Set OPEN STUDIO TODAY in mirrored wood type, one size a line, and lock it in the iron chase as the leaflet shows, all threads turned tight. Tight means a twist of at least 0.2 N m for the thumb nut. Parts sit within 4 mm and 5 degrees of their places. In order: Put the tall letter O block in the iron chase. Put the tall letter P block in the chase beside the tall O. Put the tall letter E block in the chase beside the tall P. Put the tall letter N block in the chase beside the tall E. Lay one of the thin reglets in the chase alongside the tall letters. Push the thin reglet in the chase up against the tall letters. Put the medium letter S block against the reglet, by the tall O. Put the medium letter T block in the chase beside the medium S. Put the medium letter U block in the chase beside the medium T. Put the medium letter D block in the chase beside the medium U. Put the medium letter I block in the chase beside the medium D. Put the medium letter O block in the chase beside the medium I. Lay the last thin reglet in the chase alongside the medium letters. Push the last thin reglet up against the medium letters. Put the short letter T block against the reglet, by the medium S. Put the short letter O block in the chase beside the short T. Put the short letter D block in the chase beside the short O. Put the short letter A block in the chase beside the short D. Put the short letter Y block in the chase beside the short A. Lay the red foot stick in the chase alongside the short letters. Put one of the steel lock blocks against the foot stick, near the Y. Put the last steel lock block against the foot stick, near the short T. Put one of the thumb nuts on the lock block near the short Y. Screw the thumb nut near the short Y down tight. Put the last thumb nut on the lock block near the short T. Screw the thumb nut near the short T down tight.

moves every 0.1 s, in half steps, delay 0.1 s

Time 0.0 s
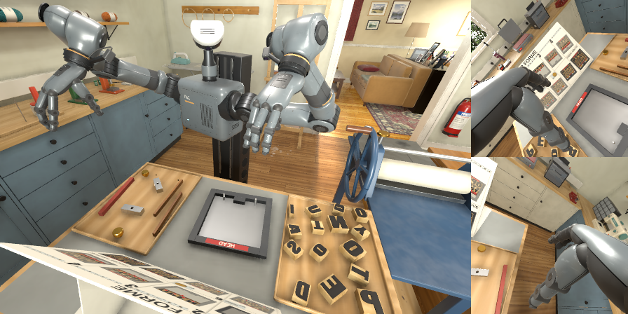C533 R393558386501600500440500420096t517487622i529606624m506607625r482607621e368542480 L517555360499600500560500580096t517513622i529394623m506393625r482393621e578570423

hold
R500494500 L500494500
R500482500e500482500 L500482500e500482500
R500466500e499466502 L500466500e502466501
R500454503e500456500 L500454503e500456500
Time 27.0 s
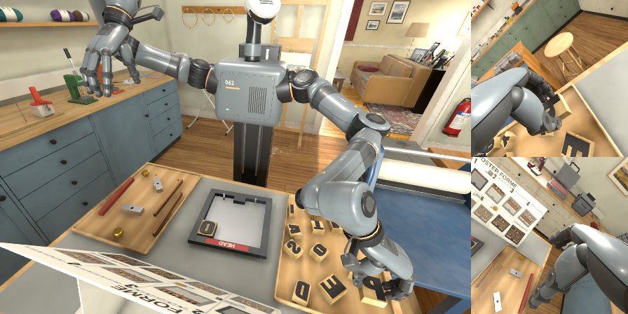C533 R428536388501600500470500405096t517487622i529606623m506607625r482607621e394527480 L572614306499600500404499529038t517481624i526426624m506426624r487460560e598567391

L430496541502580501500e553484526
L422500545500588500500r500499499
L420500545500592500500
L420500545502594501500
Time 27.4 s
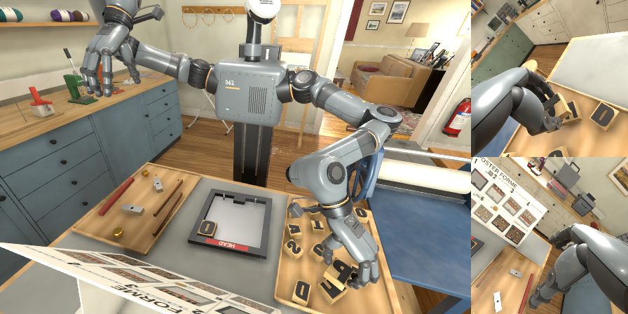C533 R429536388501600500470500404096t517487622i529606623m506607625r482607621e394527480 L556613315500600500442500581038t517481624i526426624m506426624r487458557e609564396

L420500545502594501500
L420500545500594503500
L418500547500594503500e519482514
L420500545502592501500
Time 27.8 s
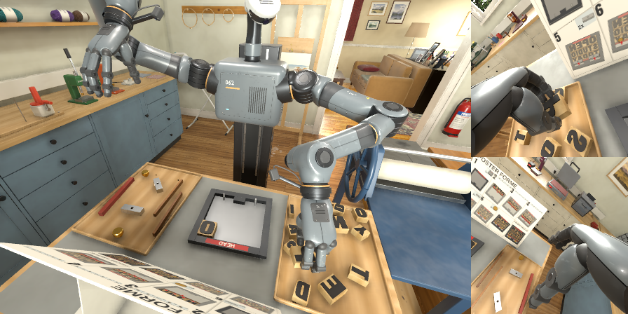C533 R429536388501600500470500404096t517487622i529606623m506607625r482607621e394527480 L538613325500600501507499600038t517481624i526426624m506426624r487458557e616562402

L420500545502594501500
L420500545500594503500
L418498544500592503500
L418498544502594501500
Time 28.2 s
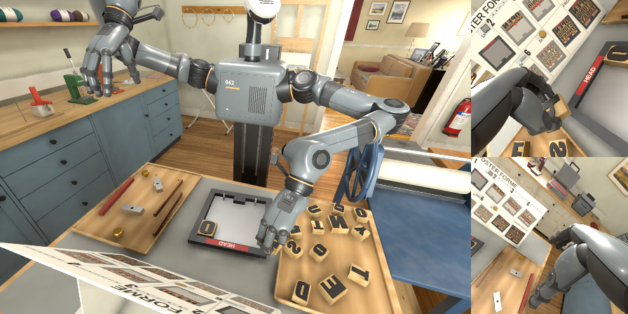C533 R429536388501600500470500405096t517487622i529606623m506607625r482607621e394527480 L521613335500600500569500572038t517481624i526426624m506426624r487458557e616560401

L418498544502594501500
L419498542500590503500
L423500540500584503500
L438508534502570501500
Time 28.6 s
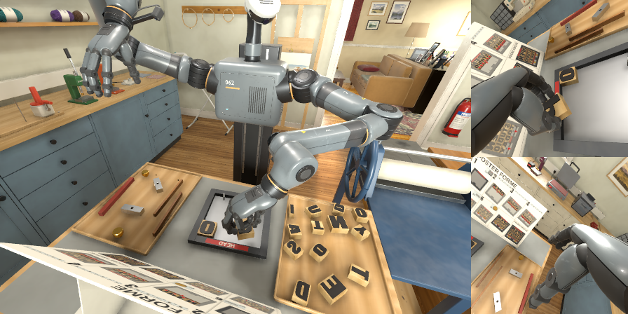C533 R429536388501600500470500405096t517487622i529606623m506607625r482607621e394527480 L504613345500600500599500512038t517481624i526426624m506426624r487458557e606561394

L453518527502554501500
L471528516502532501500
L488534506500514500500
L499522502500504500500
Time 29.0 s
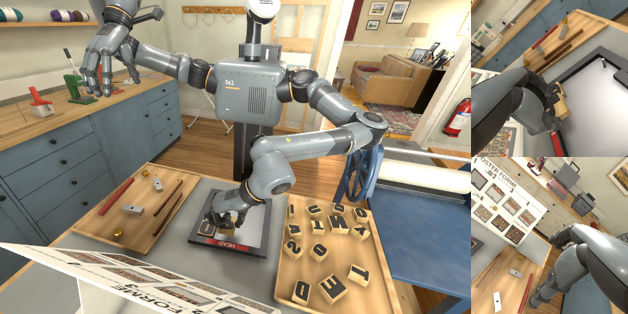C533 R428536388501600500470500405096t517487622i529606623m506607625r482607621e394527480 L495618349499600501598501478038t517481624i526426624m506426624r487458557e595566389

hold
hold
hold
L501510498502500504500
L504520498503500510500
